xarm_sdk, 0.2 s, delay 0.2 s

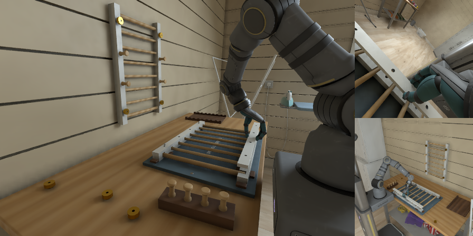R 250 -228 77, 4 1 -100, -100 -1 -4, 22, tips 14 21 106, 18 56 106, 3 57 105. Base. Camera 216 474 309, 45 -86 -24, -89 -46 0
arm.set_servo_cartesian([249.7, -227.6, 77.2, -177.7, 0.3, -89.3])
arm.set_gripper_position(237)
arm.move_thumb(14.1, 21.3, 105.7)
arm.move_index(17.6, 56.3, 105.6)
arm.move_middle(3.4, 56.5, 105.5)
base.move(0.0, 0.0, 0.0)

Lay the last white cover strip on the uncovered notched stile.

arm.set_servo_cartesian([249.1, -226.2, 74.6, -177.6, 0.3, -89.0])
arm.set_gripper_position(79)
arm.move_thumb(15.7, 44.0, 99.2)
arm.move_index(17.0, 42.5, 101.4)
arm.move_middle(3.4, 49.8, 102.7)
